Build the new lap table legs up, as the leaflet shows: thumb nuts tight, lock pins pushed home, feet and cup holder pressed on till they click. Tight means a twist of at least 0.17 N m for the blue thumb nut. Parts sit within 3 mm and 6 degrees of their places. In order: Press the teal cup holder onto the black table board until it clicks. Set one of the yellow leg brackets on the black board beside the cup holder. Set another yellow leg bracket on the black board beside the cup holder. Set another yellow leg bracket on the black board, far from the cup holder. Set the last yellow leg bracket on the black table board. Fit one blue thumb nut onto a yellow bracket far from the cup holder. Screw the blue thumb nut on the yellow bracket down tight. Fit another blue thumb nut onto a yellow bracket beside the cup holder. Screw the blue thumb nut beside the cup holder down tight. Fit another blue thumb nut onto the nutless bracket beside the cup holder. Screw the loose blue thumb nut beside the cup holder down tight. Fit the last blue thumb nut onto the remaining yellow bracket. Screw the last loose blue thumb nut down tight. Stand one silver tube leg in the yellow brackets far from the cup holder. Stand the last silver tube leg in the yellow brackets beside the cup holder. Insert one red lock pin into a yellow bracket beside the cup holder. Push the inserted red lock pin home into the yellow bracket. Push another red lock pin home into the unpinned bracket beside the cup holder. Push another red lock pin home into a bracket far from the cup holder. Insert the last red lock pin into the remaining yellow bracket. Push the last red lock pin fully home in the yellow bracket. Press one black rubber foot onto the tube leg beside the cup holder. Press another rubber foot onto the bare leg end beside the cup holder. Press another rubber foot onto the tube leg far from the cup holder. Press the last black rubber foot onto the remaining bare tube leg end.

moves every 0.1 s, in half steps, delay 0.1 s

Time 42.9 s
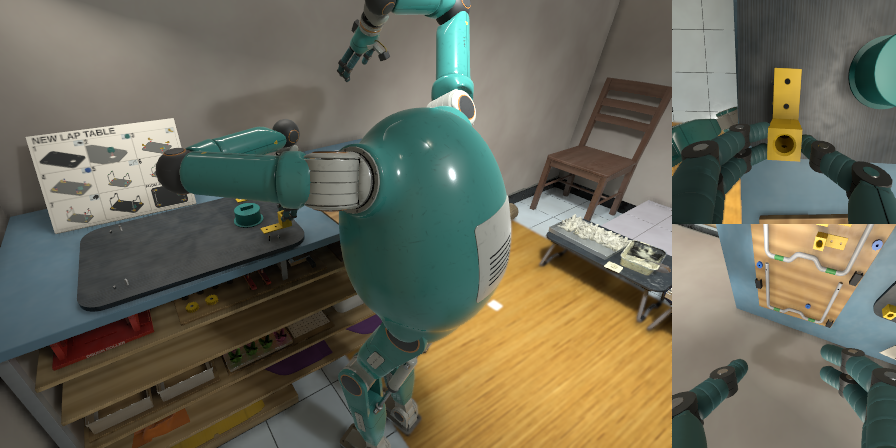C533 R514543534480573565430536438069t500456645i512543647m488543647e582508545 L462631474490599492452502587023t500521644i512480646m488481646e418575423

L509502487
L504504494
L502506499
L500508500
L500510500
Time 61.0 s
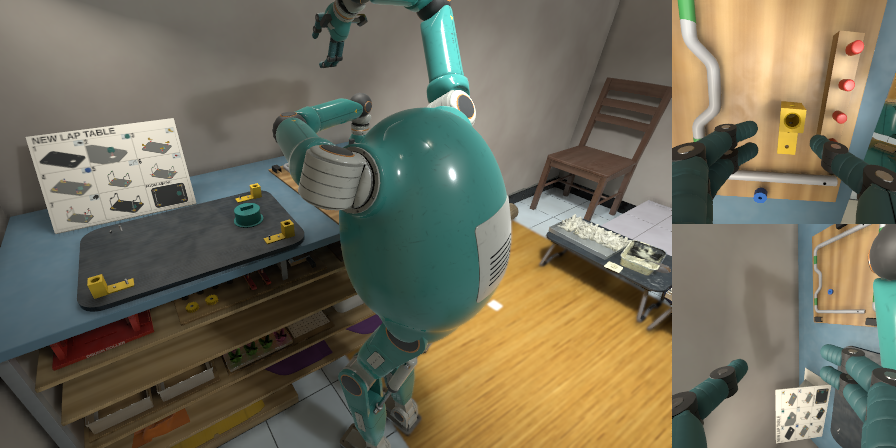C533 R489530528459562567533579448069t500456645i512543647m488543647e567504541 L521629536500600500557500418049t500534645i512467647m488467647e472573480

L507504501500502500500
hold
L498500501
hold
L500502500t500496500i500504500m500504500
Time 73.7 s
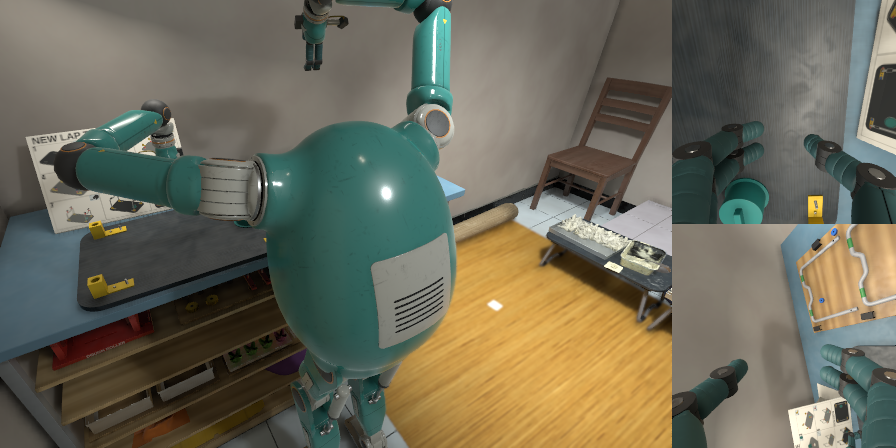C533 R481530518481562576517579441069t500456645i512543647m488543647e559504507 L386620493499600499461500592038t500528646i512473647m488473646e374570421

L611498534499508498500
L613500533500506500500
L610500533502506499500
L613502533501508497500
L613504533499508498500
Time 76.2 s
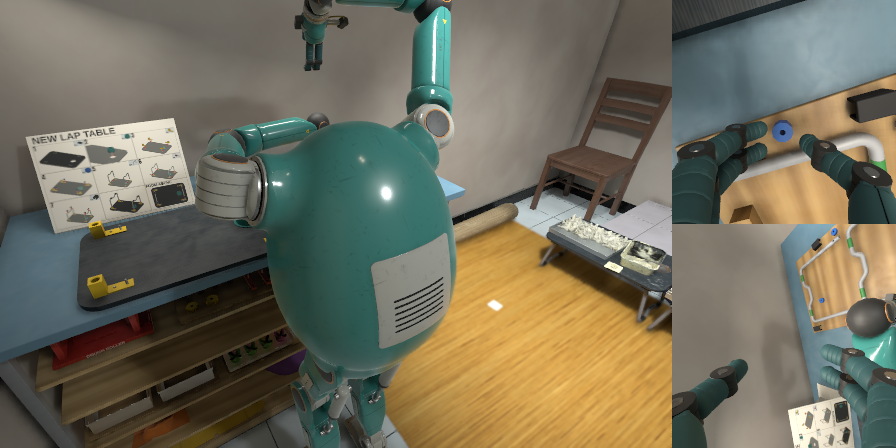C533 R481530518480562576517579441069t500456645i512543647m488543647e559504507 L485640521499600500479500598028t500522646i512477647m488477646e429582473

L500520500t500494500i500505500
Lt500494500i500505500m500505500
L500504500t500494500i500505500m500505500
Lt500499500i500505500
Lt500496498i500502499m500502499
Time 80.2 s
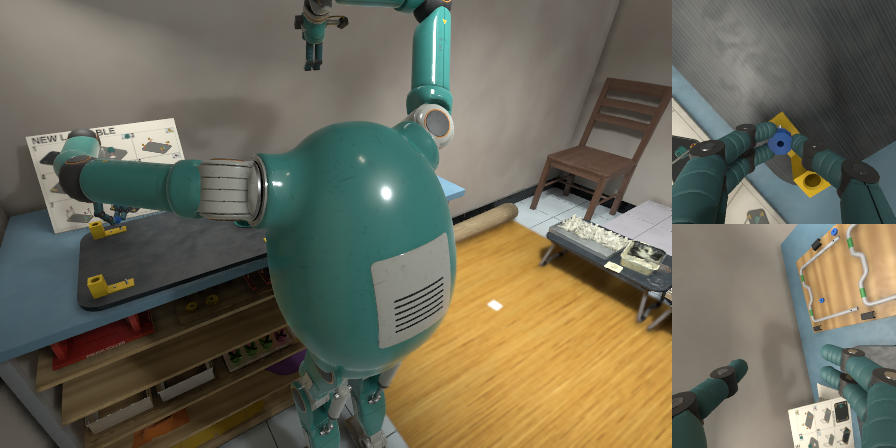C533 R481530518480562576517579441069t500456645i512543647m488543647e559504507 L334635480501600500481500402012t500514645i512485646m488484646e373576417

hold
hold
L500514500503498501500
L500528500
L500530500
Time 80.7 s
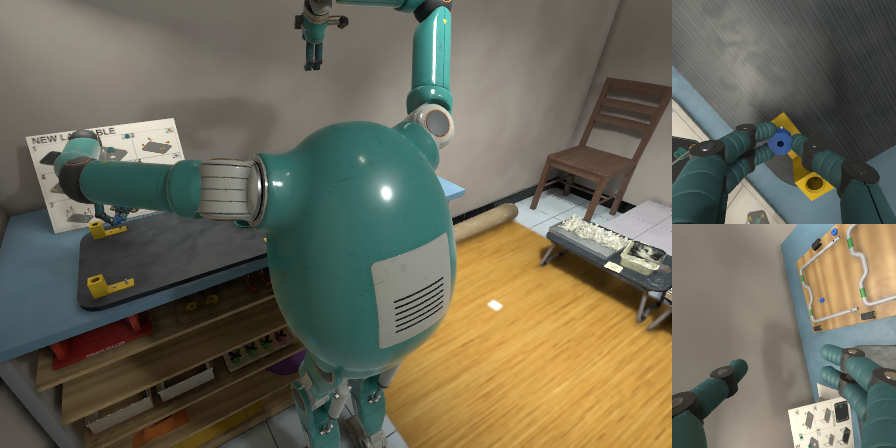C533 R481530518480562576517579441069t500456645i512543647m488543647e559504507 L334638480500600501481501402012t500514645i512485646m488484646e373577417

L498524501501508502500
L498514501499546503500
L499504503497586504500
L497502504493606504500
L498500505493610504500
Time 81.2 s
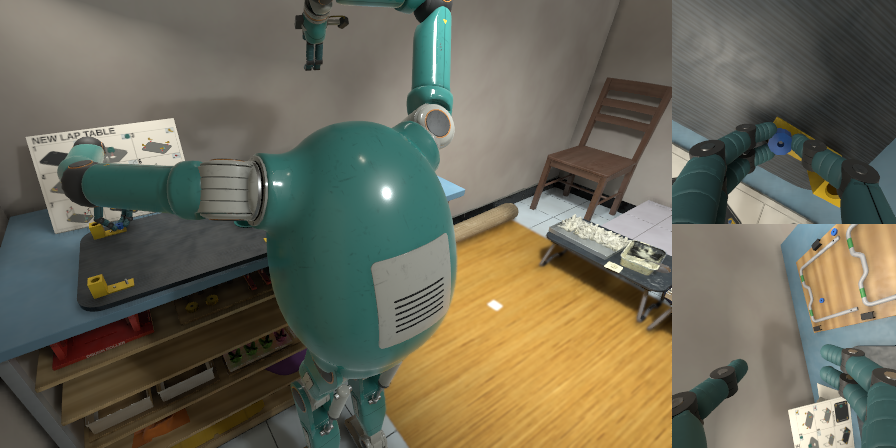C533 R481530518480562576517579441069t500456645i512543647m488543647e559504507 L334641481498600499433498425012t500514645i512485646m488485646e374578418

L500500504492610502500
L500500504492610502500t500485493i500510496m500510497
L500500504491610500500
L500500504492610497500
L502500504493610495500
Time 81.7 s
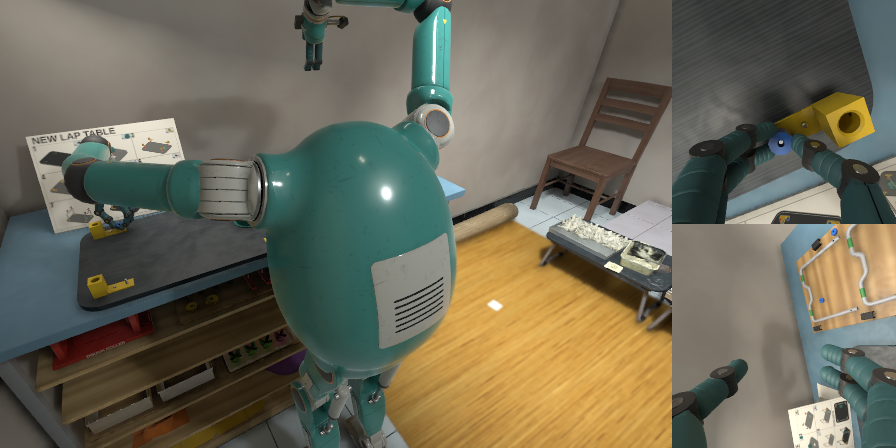C533 R481530518480562576517579441069t500456645i512543647m488543647e559504507 L333641481494600496402495520012t500514645i512485646m488485646e374578420

L502500504493608495500
L504500503494608496500
L504500503494610496500
L503500501493610495500
L503500501491610496500
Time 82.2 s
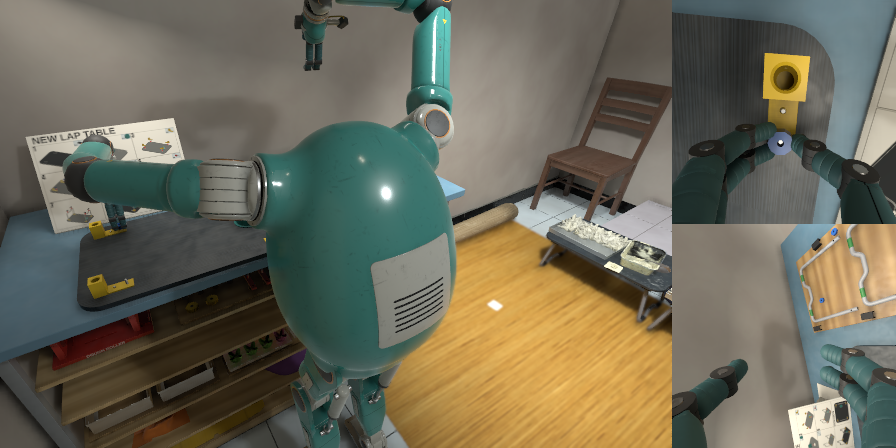C533 R480530518480562576517579441069t500456645i512543647m488543647e559504507 L334641482493600496467502594012t500514645i512485646m488484646e374577420

L503500501491610496500
L504500498493608495500
L504500498493610495500
L501500497493610495500
L501500497493608495500
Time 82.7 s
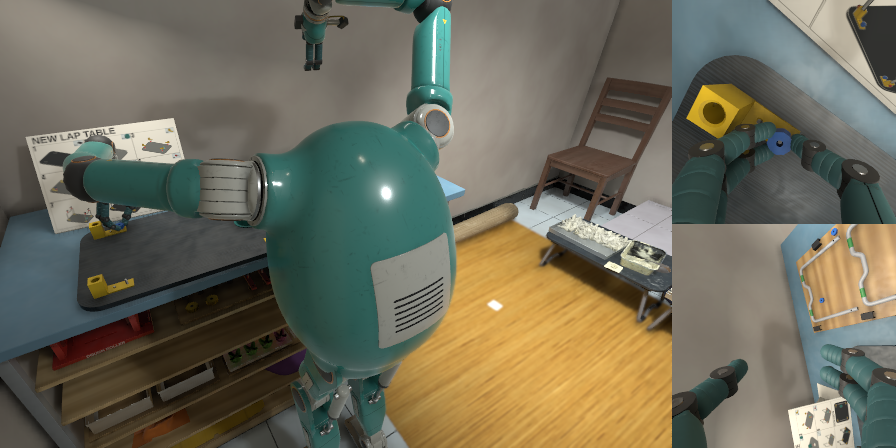C533 R481530518480562576517579441069t500456645i512543647m488543647e559504507 L335641482493600496556508582012t500513645i512484646m488484646e374577419

L501500497494608496500
L498500496494610496500
L498500496491610496500
L496500497491608496500
L497500499493608495500
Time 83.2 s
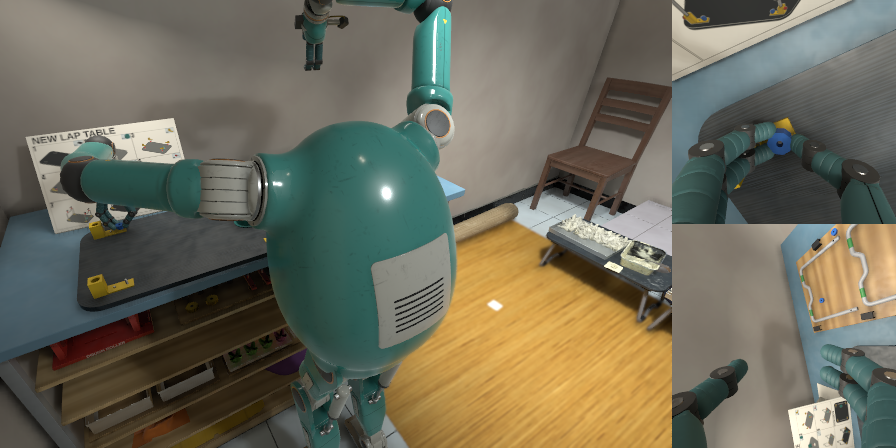C533 R481530518480562576517579441069t500456645i512543647m488543647e559504507 L335641481493600496598507484012t500514645i512485646m488484646e373576418

L497500499494610496500
L496500500494602496500
L496500500496562497500
L496500502499522498500
hold
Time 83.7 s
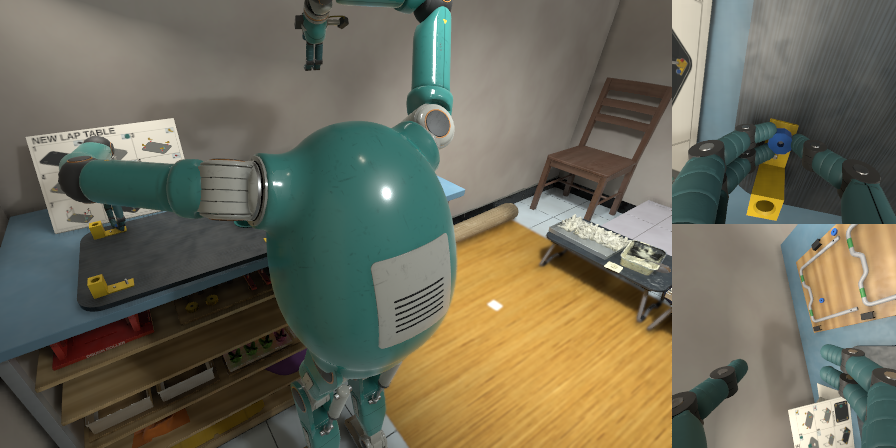C533 R481530518480562576517579441069t500456645i512543647m488543647e559504507 L335641481493600497565502424012t500514645i512485646m488485646e373576417

hold
L499496503t500489496i500508498m500508497
L499494503t500496499i500503499m500503499
L499492503501494502500t500501500i500499500m500499500
L499492503501482502500t500502500i500498500m500498500
L499490503504446503500t500502499i500496500m500496500
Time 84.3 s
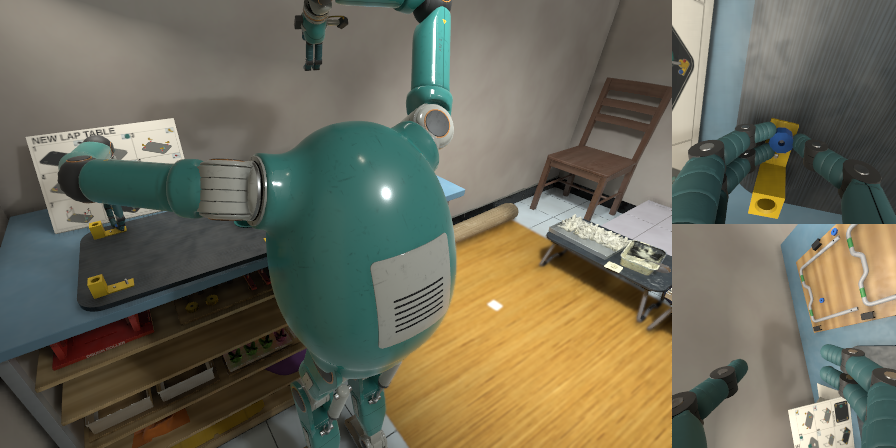C533 R481530518480562576517579441069t500456645i512543647m488543647e559504507 L334640481492600497569503428017t500517646i512484646m488483646e373575417

L501490502506412504500t500503499i500495500m500495500
L501492502507396505500t500505499i500495500m500496500
L501494502507394505500i500497500
L502498504507392505500t500503500
L499500503507394505500
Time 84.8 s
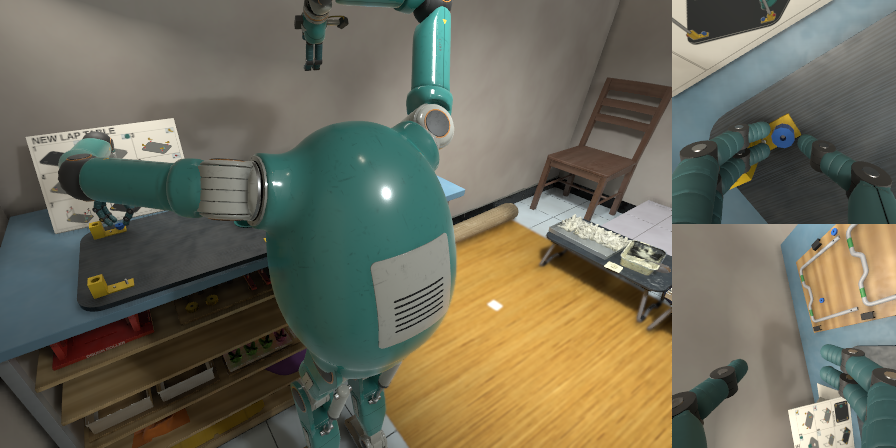C533 R481530518480562576517579441069t500456645i512543647m488543647e559504507 L335638482492600496599509513027t500523645i512479646m488479646e373575418

L498500501507392505500
L498500501509392504500
L499500503509392504500
L498500501506394504500
L498500501506394504500
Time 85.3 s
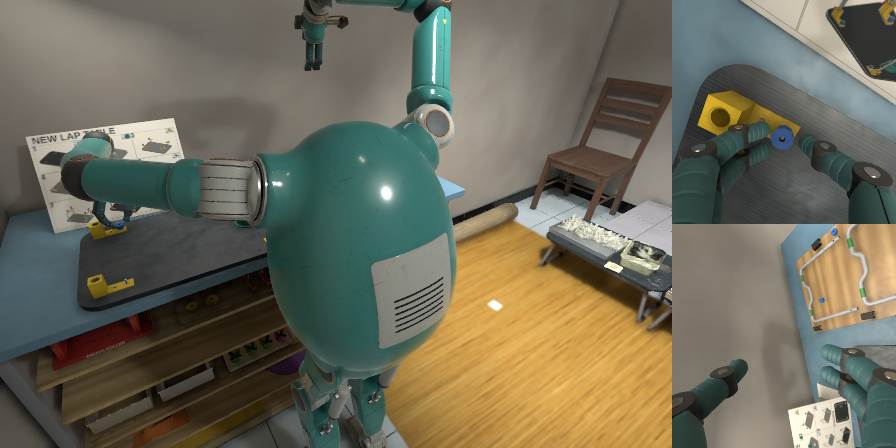C533 R481530518480562576517579441069t500456645i512543647m488543647e559504507 L334638482493600495541507591027t500523645i512479646m488479646e374576419

L498500501507392505500
L500500500507392505500
L499500498507394505500e501494502
L497500499507394505500
L497498499507392505500
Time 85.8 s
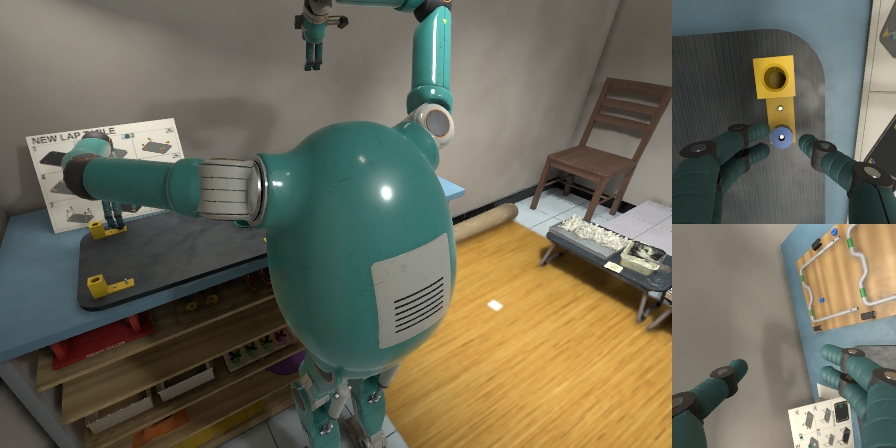C533 R481530518480562576517579441069t500456645i512543647m488543647e559503507 L334637482493600496444500583027t500523645i512479646m488479646e374575420

L499504498506392504500
L498500496507394505500
L499500498507394505500
L499500498507392505500
L501500497507392505500
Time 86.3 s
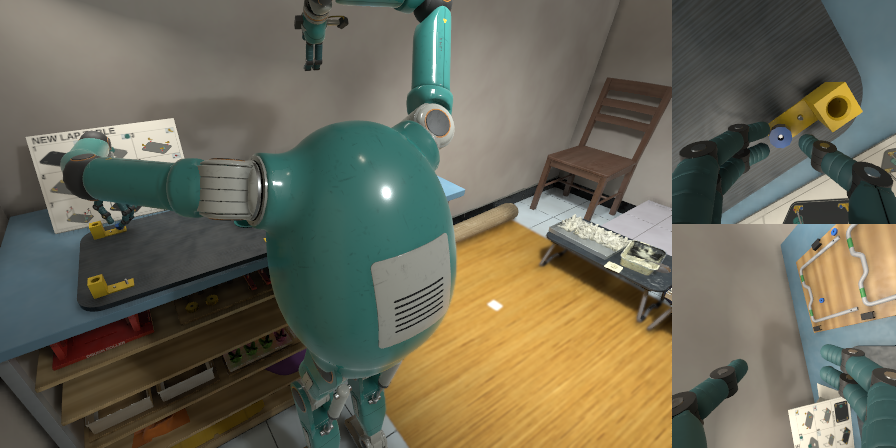C533 R481530518480562576517579441069t500456645i512543647m488543647e559503507 L333638482494600496400493496027t500523645i512479646m488479646e374576419

L501500497507392505500
L501504497509394504500
L502510499508394503500
L502512499506392504500
L502510499506400504500
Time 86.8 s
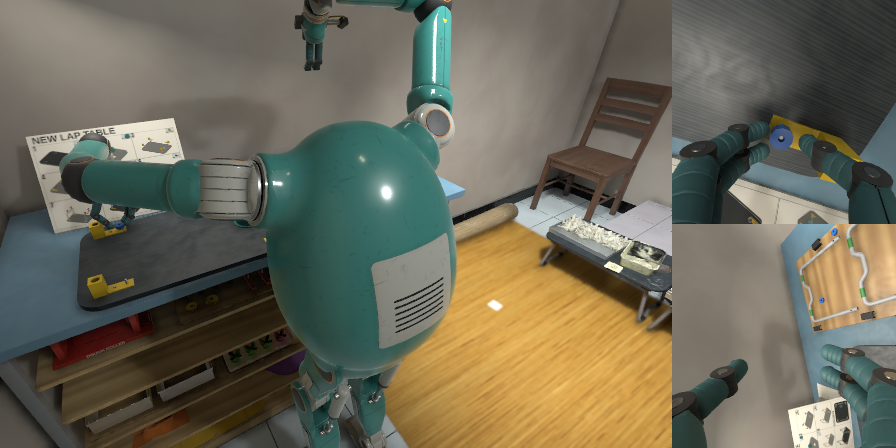C533 R481530518480562576517579441069t500456645i512543647m488543647e559503507 L334640481494600496451494413027t500523645i512479646m488479646e374577418

L502506499504436504500
hold
hold
hold
L500500500499504498500t500497500i500503500m500504500
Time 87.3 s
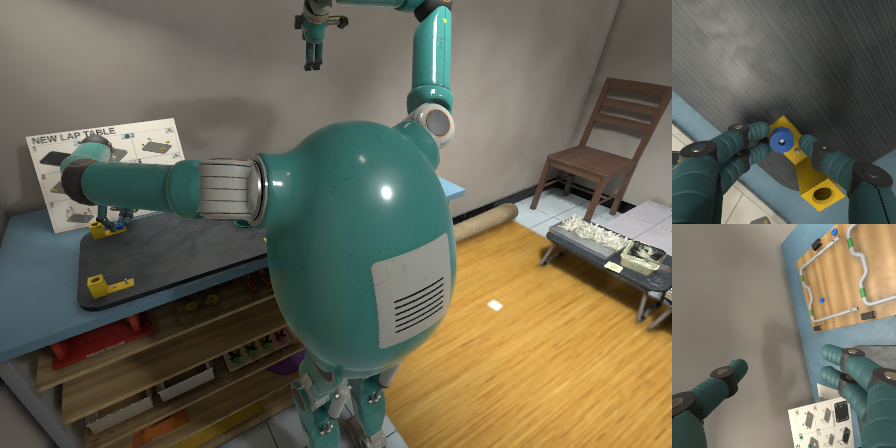C533 R481530518480562576517579441069t500456645i512543647m488543647e559503507 L334640481493600497478495403027t500523645i512479646m488479646e373578417

L500500500499506498500t500496500i500504500
L500500500500508500500m500505500
L500500500500518500500t500496500i500504500m500505500
L498500501496552497500t500496500i500504500
L498500501494588496500t500499500i500501500m500501500
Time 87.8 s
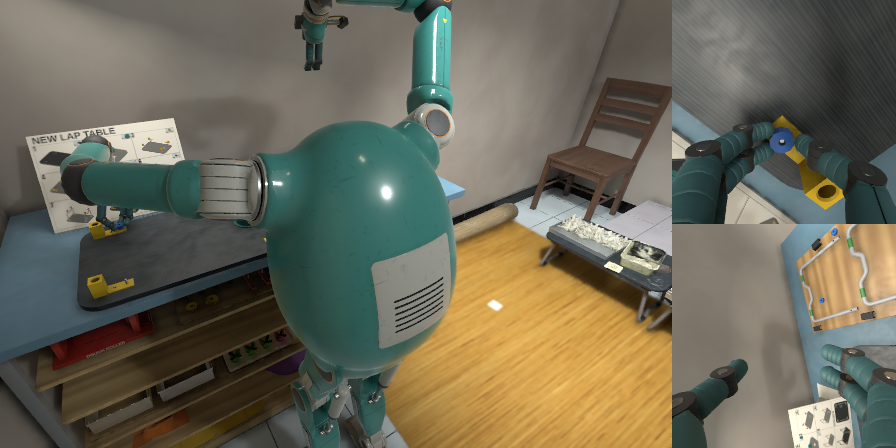C533 R481530518480562576517579441069t500456645i512543647m488543647e559503507 L334640481494600497457494410017t500518645i512483646m488484647e374577418

L498500501493604495500t500496498i500503499m500503498
L498500501493610495500t500492496i500506497m500506497
L499500503493610495500t500490496i500507497m500507497
L499500503493608495500t500490496i500508497m500508497
L501500502493608495500t500489496i500509497m500509497
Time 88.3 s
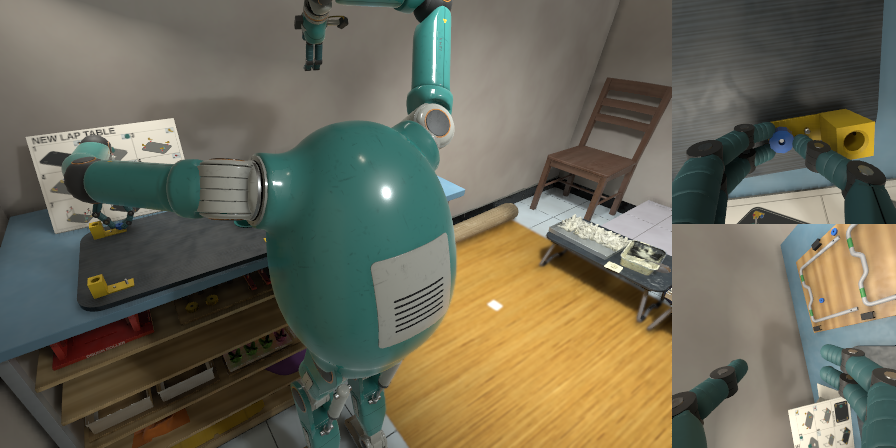C533 R481530518480562576517579441069t500456645i512543647m488543647e559503507 L333641482494600496401494488015t500516644i512484646m488485646e374577420

L501498502494610496500t500488496
L501498502494610496500t500488495i500510496m500510497
L501500502493610495500
L501500502491610496500t500488495i500511496
L501500502494608496500
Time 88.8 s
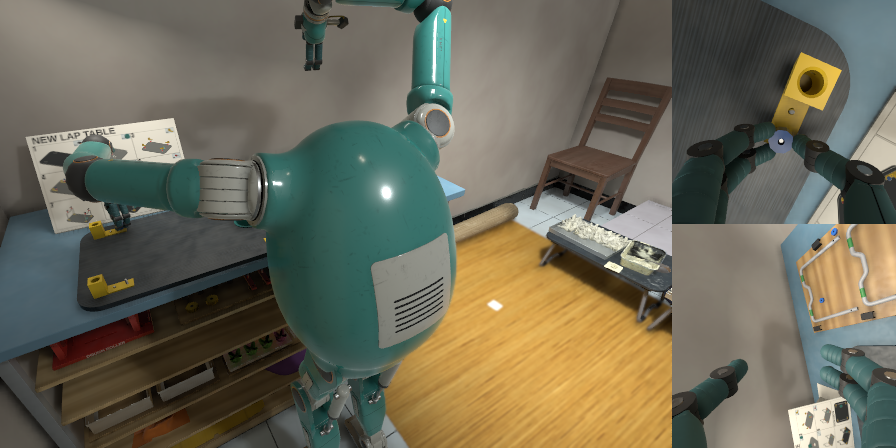C533 R481530518480562576517579441069t500456645i512543647m488543647e559503507 L334641482494600495440500580014t500516644i512484646m488485646e374577420

L500500500494608496500
L502498499493608495500t500494498i500508497m500507498
L502498499491608496500t500492497i500509497m500508497
L500500500493608495500t500493498i500508498m500507498
L500500500493610495500i500508497
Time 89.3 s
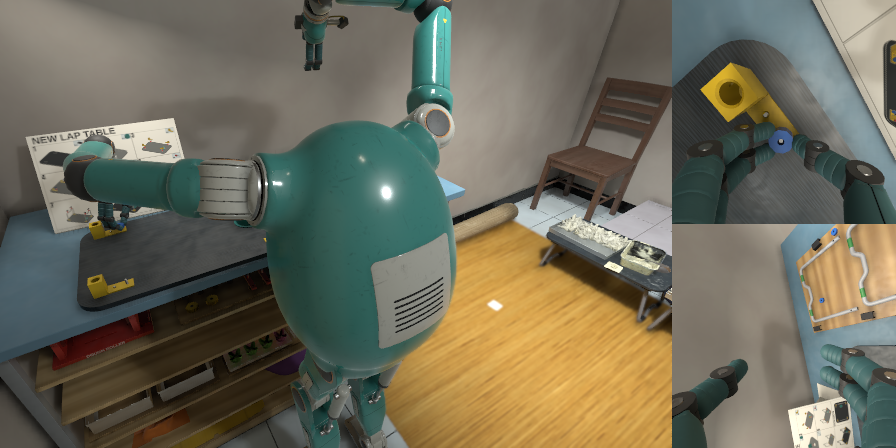C533 R481530518480562576517579441069t500456645i512543647m488543647e559503507 L334641482493600495537507593014t500515644i512483646m488484646e374576419

L500500500494610496500t500492497i500509496m500509497
L500500500494608496500t500490496i500510496m500511496
L499500498493608495500t500489495i500511495m500512495
L499500498493610495500t500489496i500511496
L500498500494610496500
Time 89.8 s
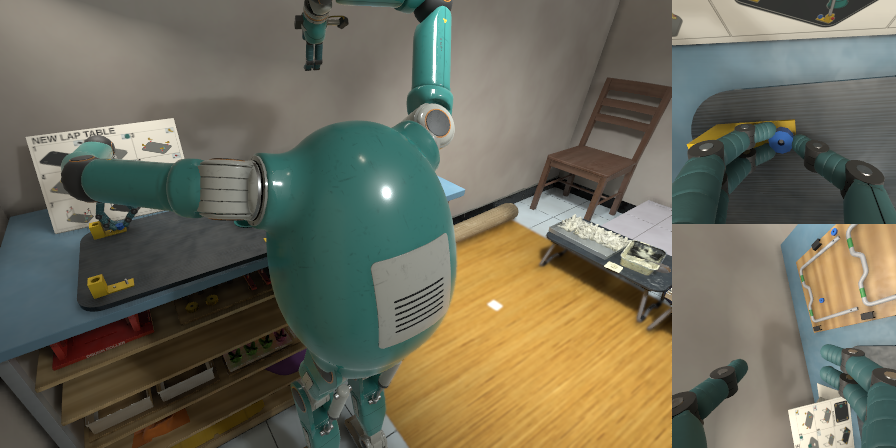C533 R481530518480562576517579441069t500456645i512543647m488543647e559503507 L335641481493600496599508515014t500516644i512485646m488485646e374576418

L500498500494608496500i500510496
L498498501493608495500
L498498501493610495500
L500498500494602496500
L500500500496564497500
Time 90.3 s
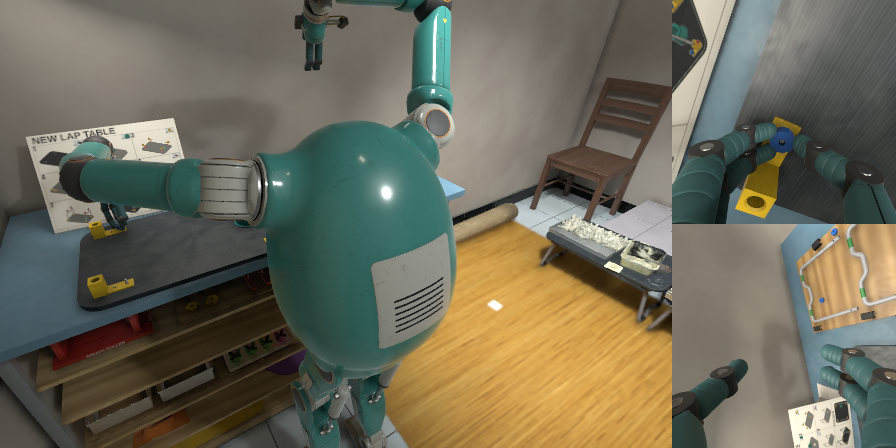C533 R481530518480562576517579441069t500456645i512543647m488543647e559503507 L334641481493600497566502425014t500516645i512485646m488485646e373576417

Lt500490496i500507497m500508497
L501498502t500492497i500506498m500506498
hold
Lt500494498i500504499m500505498
Lt500498499i500502499m500502499
L501496502t500501500i500499500m500499500
L501496502501496502500t500502500i500498500m500498500
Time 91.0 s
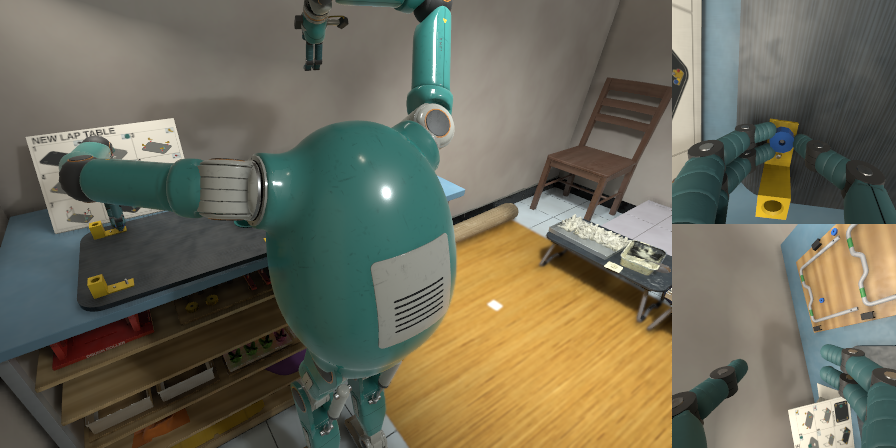C533 R480530518480562576517579441069t500456645i512543647m488543647e559503507 L334641481493600497558501419016t500518645i512484646m488484647e373576417

L501494502501484502500t500503500i500497500m500497500
L500494500504448503500i500497500
L500494500506412504500
L500492500506396504500t500502500i500498500m500497500
L501492502506392504500i500498500
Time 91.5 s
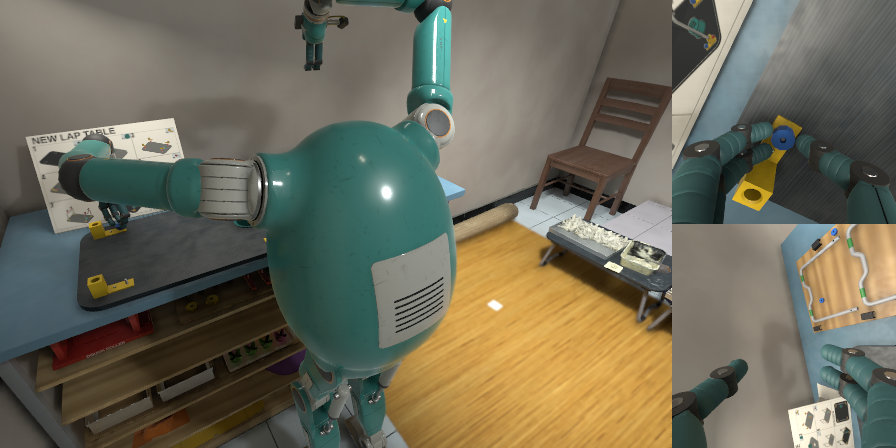C533 R481530518480562576517579441069t500456645i512543647m488543647e559503507 L334639481493600497593506464022t500521645i512481646m488481647e373575417

L501496502507392505500i500498501
L501498502507394505500
L499500503507392505500t500501501m500499500
L499500503507392505500i500499500
L499500503507394505500
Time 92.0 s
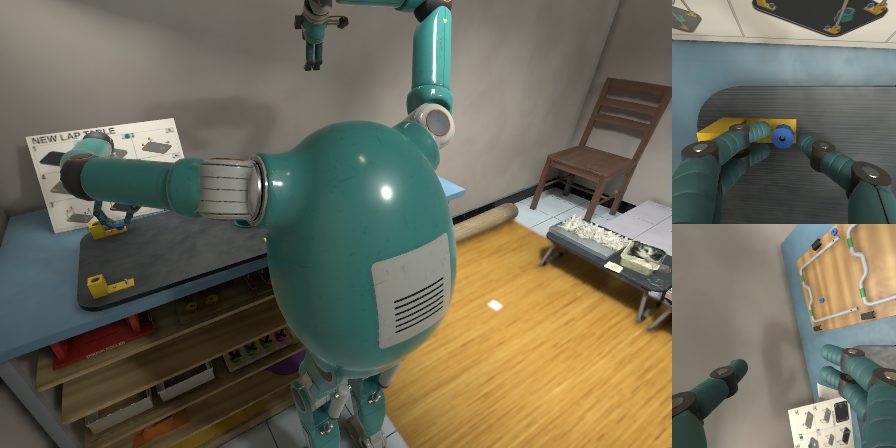C533 R481530518480562576517579441069t500456645i512543647m488543647e559503507 L334638482492600496585509552026t500522645i512479647m488479647e374575418

L498500501507394505500
L498500501506394504500
L498500501506392504500
L498500501507392505500
L497500499507392505500
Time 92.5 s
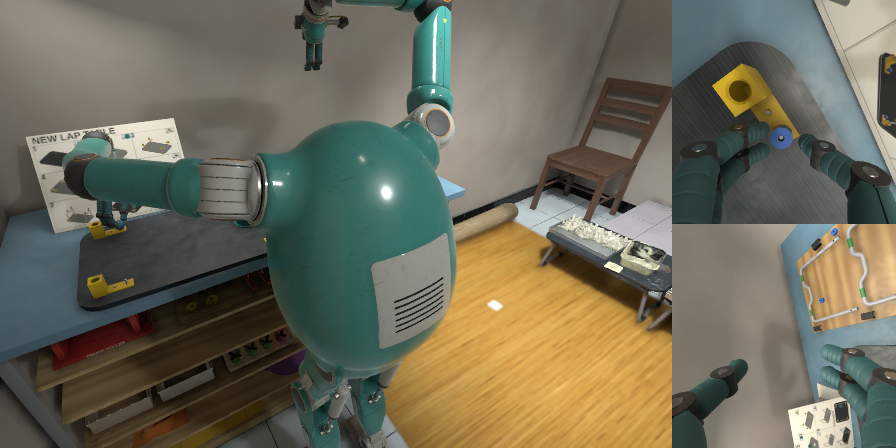C533 R481530518480562576517579441069t500456645i512543647m488543647e559503507 L334638482493600495491504599027t500523646i512478647m488479647e374576420

L497500499507394505500
L499500498507394505500
L499500498507394505500
L498500496507392505500
L498500496507392505500e496494497
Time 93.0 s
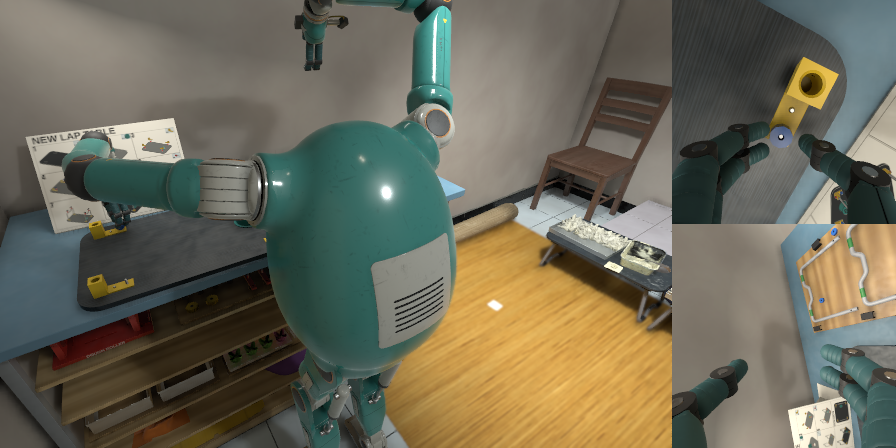C533 R481530518480562576517579441069t500456645i512543647m488543647e559503507 L334638482493600496411496545027t500523646i512478647m488479647e374576419

L499500498507392505500
L500500500507392505500
L501500497506394504500
L501504497508394503500
L502508499509394504500
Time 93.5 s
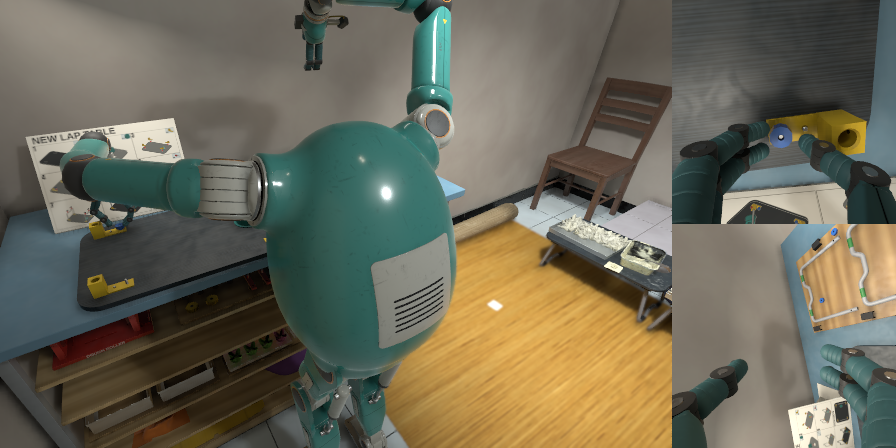C533 R481530518480562576517579441069t500456645i512543647m488543647e559504507 L334638481494600496415493447027t500523646i512478647m488479647e374576419

L502512499507394505500
L501512497506400504500
L502506499504438503500
L500502500501478502500
L500500500
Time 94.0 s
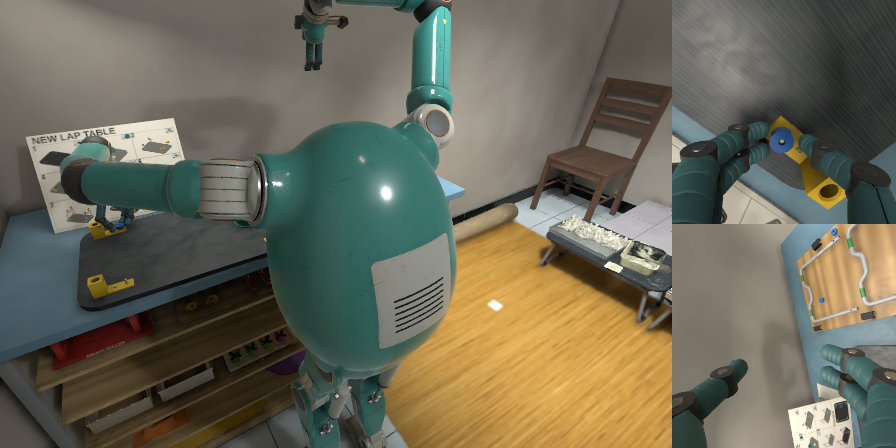C533 R481530518480562576517579441069t500456645i512543647m488543647e559504507 L334641481493600497468495405027t500523646i512478647m488479647e373577418

hold
Lt500495500i500504500m500504500
L500500500500504500500t500494500i500505500m500505500
L500500500500508500500t500494500m500505500
L500500500499510498500t500496500i500505500m500505500
L500500500499516498500t500496498i500502499m500502499
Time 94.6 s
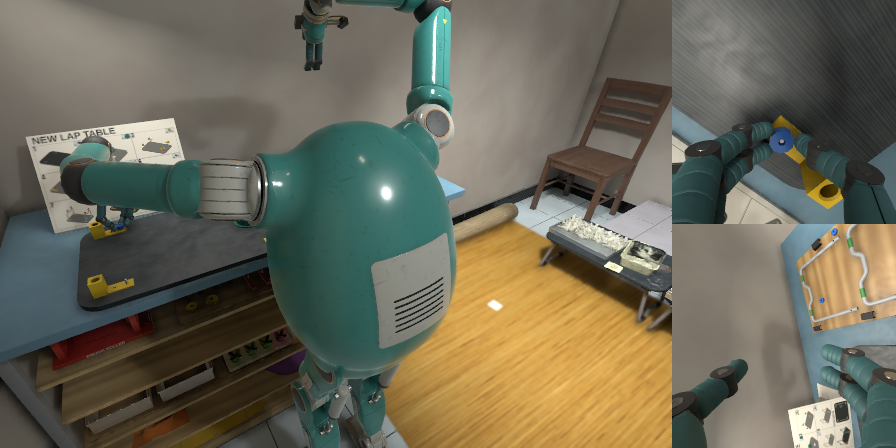C533 R481530518480562576517579441069t500456645i512543647m488543647e559504507 L334641481493600497465495406019t500518646i512482647m488482647e373577417

L499500503496550497500t500491496i500506498m500506498
L498500501494588496500t500486493i500510496m500509496
L499500503494604496500t500486494i500511496
L499498503494606496500t500486495i500512496m500509497
L499498503493606495500t500486495
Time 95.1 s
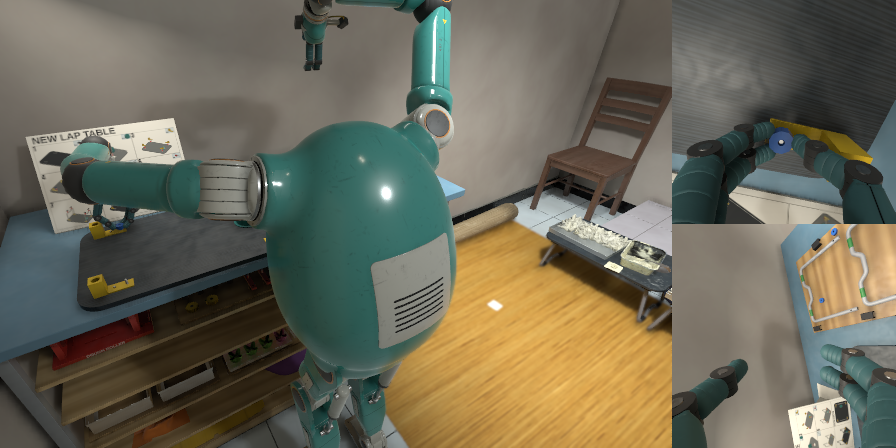C533 R480530518480562576517579441069t500456645i512543647m488543647e559504507 L333641481494600496414493449014t500515645i512484646m488485646e374577418

L501498502493608495500
L501498502493608495500m500509497
L501498502493606495500
L501500502494606496500
L501500502494606496500
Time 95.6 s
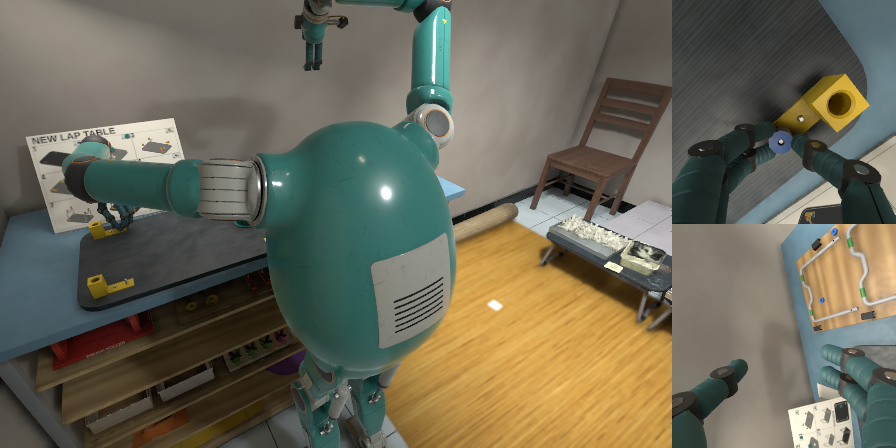C533 R480530518480562576517579441069t500456645i512543647m488543647e559504507 L333641482494600496407496537013t500515645i512484646m488485646e374577420

L503498501492608497500
L503500501491606496500t500488495i500511496m500508497
L503500501493606495500
L502498499493608495500
L502498499493608495500t500490496
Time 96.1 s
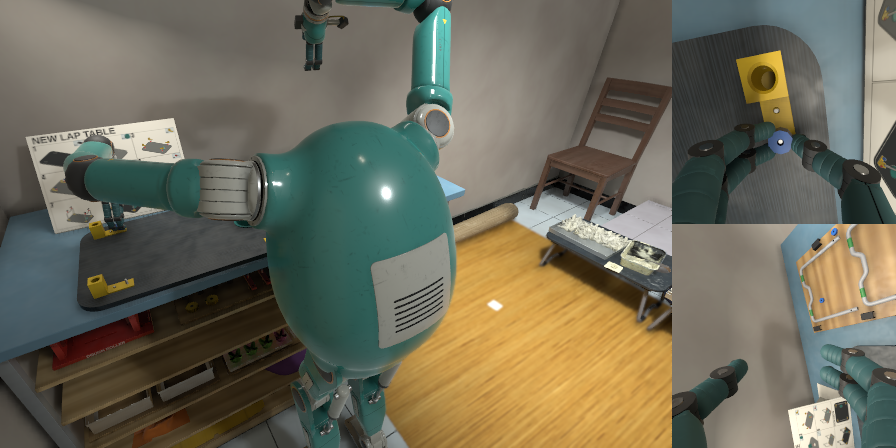C533 R481530518480562576517579441069t500456645i512543647m488543647e559504507 L334641482493600495491504600013t500514645i512484647m488485646e374577420

L502498499493606495500
L502498499494606496500
L501500497494606496500
L499500498491606496500
L499500498491606496500
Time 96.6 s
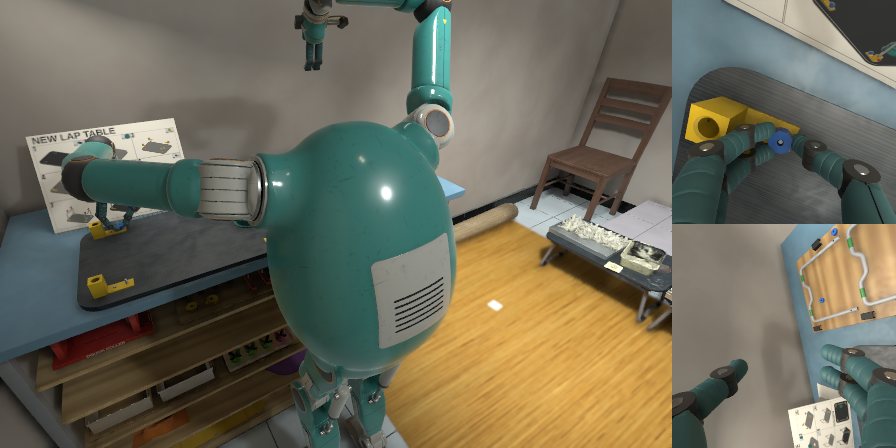C533 R481530518480562576517579441069t500456645i512543647m488543647e559504507 L335641482492600496580508560013t500514645i512484646m488485646e374576418

L499498498493608495500i500510496
L499498498494608496500
L497500499494606496500
L497500499493606495500
L497498499493606495500
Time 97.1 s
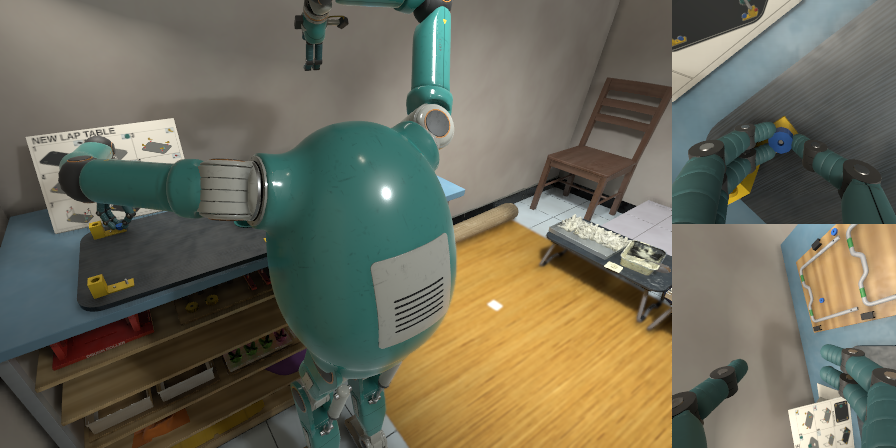C533 R481530518480562576517579441069t500456645i512543647m488543647e559504507 L335641481493600497593506464013t500515645i512484646m488485646e373576417

L498498501494600496500
L498500501497562499500
L499500503498522501500
hold
L499498503500500500500
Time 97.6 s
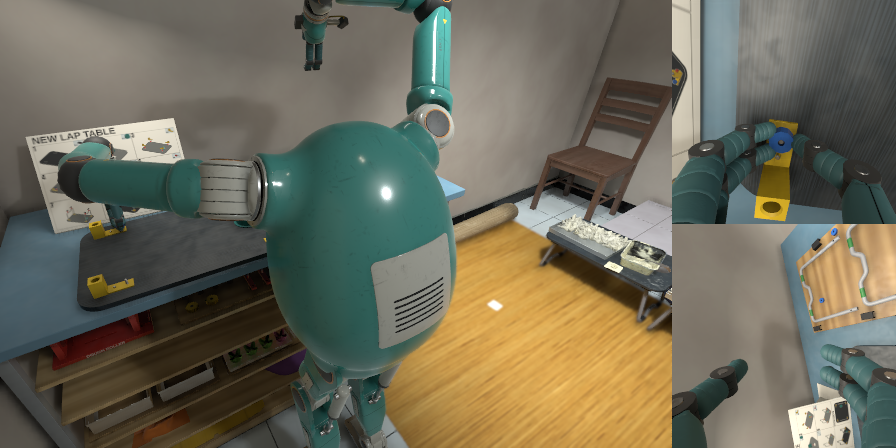C533 R481530518480562576517579441069t500456645i512543647m488543647e559504507 L334641481493600497558502418013t500515645i512485646m488485646e373576417

hold
hold
Lt500491497i500507498m500506498
L499496503t500497499i500502499m500502499
L499496503500494500500t500501500i500499500m500499500
L501494502503482501500t500502500i500498500m500498500
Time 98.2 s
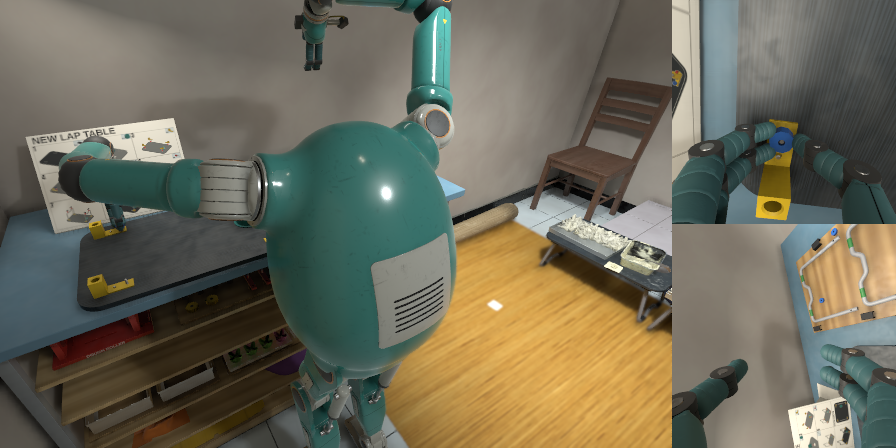C533 R481530518480562576517579441069t500456645i512543647m488543647e559504507 L334641481493600496559501419015t500517646i512484646m488485646e373576418

L501492502504446503500t500503500i500497500m500496500
L501492502506412504500t500503499i500495500m500496500
L502494504507398505500t500503499i500497500
L501494502507394505500
L501496502506392504500t500502500i500499500m500498500
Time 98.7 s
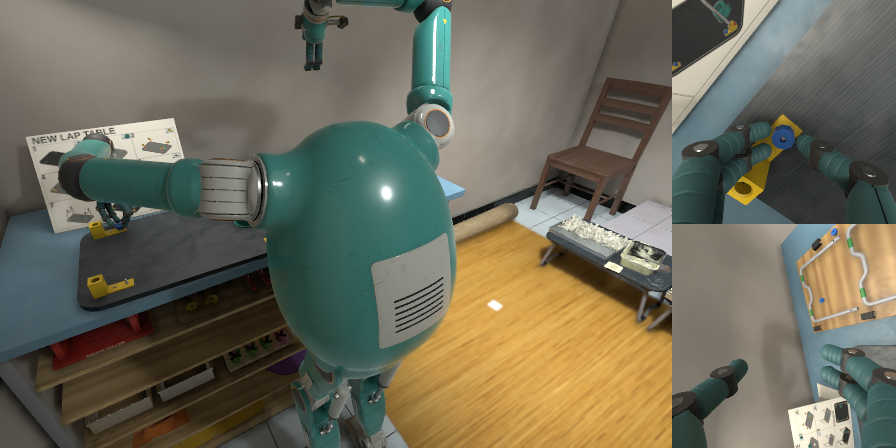C533 R481530518480562576517579441069t500456645i512543647m488543647e559504507 L335639482492600497598507483024t500521645i512480646m488480646e373575417

L501498502506394504500
L501500502507394505500
L498500501507394505500i500499500
L498500501507394505500
L498500501507394505500
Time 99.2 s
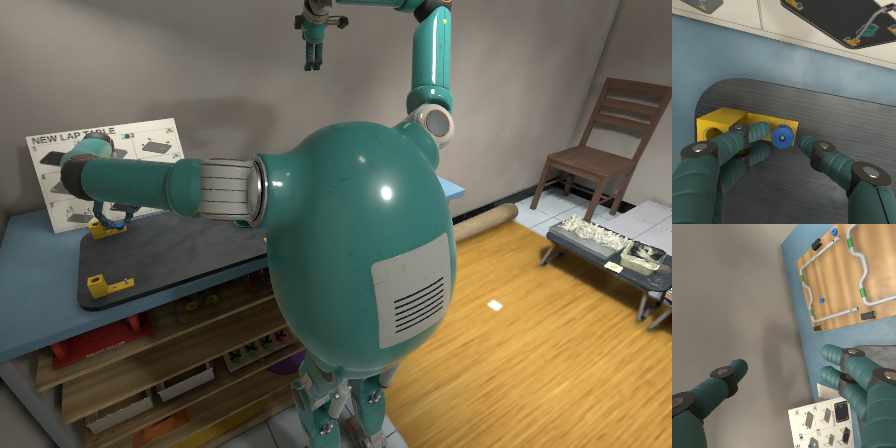C533 R481530518480562576517579441069t500456645i512543647m488543647e559504507 L334638482492600496567508574026t500522645i512479646m488479646e374575419

L498500501507392505500
L498500501507394505500
L498500501507394505500
L497500499506392504500
L497500499506394504500
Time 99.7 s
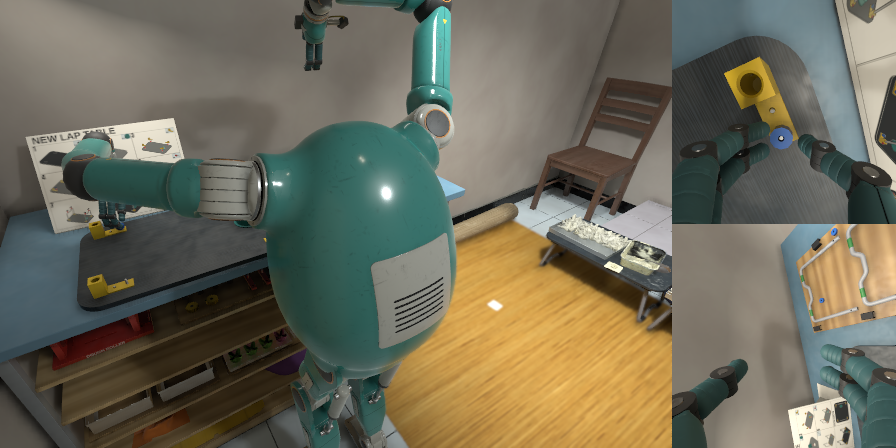C533 R481530518480562576517579441069t500456645i512543647m488543647e559504507 L334638482493600495472503596026t500522645i512479646m488479646e374576420

L498500501507394505500
L499500498507394505500
L499500498507394505500
L498498496507394505500e498494496
L499500498507392505500
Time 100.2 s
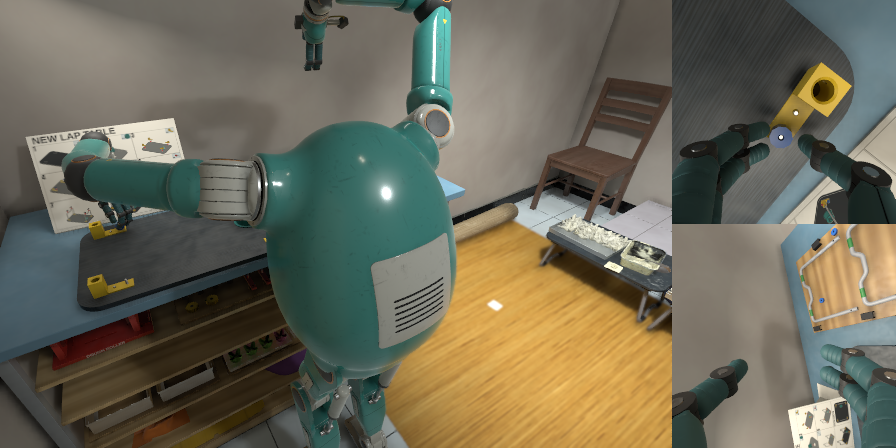C533 R481530518480562576517579441069t500456645i512543647m488543647e559504507 L334638482494600495404495528026t500522645i512479646m488479646e374576419

L499498498507394505500
L501500497507394505500
L501500497507394505500
L502502499508394503500
L502506499508394503500
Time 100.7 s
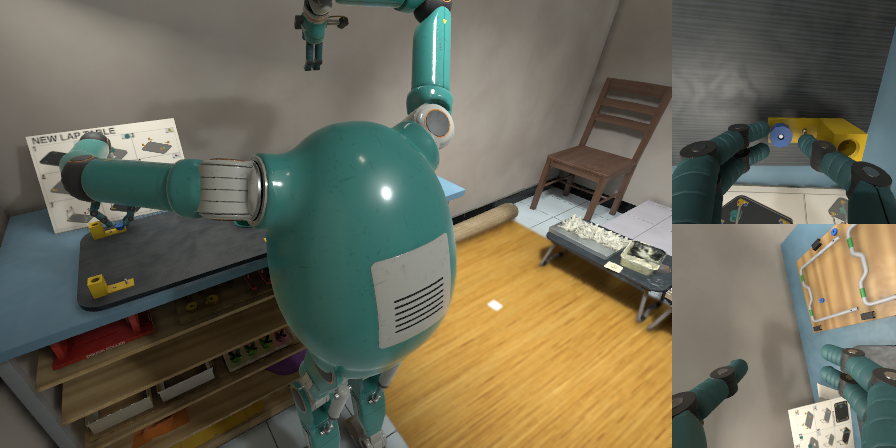C533 R481530518480562576517579441069t500456645i512543647m488543647e559504507 L334638481494600497426493434026t500522645i512479646m488479646e373576418

L501510497507394505500
L502512499507394505500
L502510499506402504500
L503506501504438503500
hold
